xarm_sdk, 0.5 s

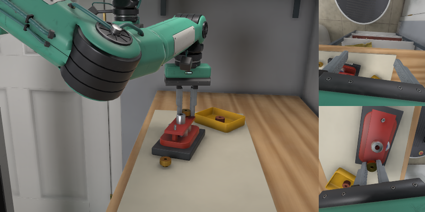R 494 80 85, 0 0 -100, -96 -28 0, 22. L 313 151 181, 0 0 -100, 0 100 0, 110. Camera 621 -777 382, -21 93 -31, 97 23 1
right.set_servo_cartesian([494.2, 79.7, 84.8, -179.9, 0.2, -73.6])
right.set_gripper_position(166)
left.set_servo_cartesian([312.8, 150.7, 181.4, -180.0, -0.1, -180.0])
left.set_gripper_position(850)

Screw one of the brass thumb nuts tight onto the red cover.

right.set_servo_cartesian([494.3, 80.3, 85.1, -180.0, 0.2, -73.7])
right.set_gripper_position(259)
left.set_servo_cartesian([313.0, 150.8, 181.3, -180.0, -0.1, -180.0])
